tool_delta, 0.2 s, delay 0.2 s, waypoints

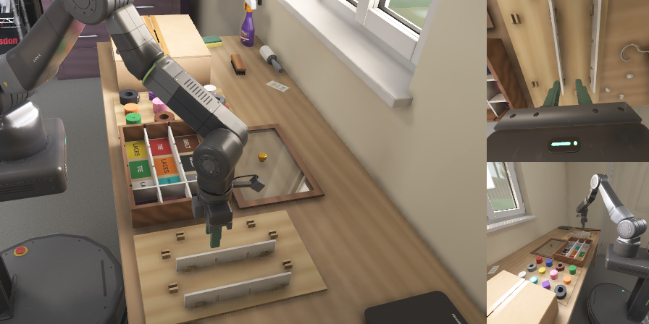R -11 717 642, 0 100 0, 30 0 -95, 30. Base. Camera 853, 5 62 78, 100 -8 0

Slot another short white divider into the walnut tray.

R505550500500500499500 B500500500
